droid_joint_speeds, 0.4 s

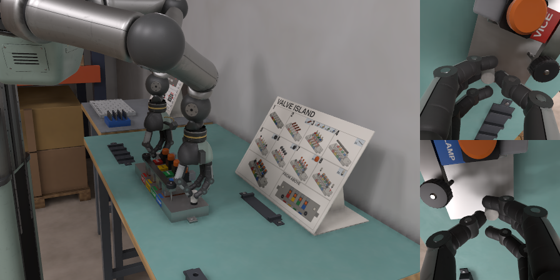R joints 83 36 -107 107 -71 -12 142, 457 -167 71, 0 0 -100, 95 31 0, 14, tips 0 -13 144, 23 0 141, 0 18 148, -23 -1 141. L joints 96 24 -129 126 -56 -15 -140, 348 126 71, -1 1 -100, -82 -58 0, 15, tips 0 14 145, 23 0 142, 0 -19 148, -23 -2 142. Torso joints 870. Base. Camera 399 -1098 534, 10 94 -32, 100 -9 4

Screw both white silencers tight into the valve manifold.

[0.01, 0.00, 0.01, 0.02, -0.01, 0.00, 0.01, 0.85, 0.000, -0.011, 0.004, 0.000, 0.010, 0.002, 0.000, 0.008, 0.000, 0.000, 0.013, 0.003, 0.01, 0.00, 0.01, 0.01, -0.01, 0.01, 0.01, 0.84, 0.000, 0.010, 0.001, 0.000, -0.010, 0.000, 0.000, -0.010, 0.000, 0.000, -0.010, 0.003, 0.000, 0.000, 0.001, 0.002]
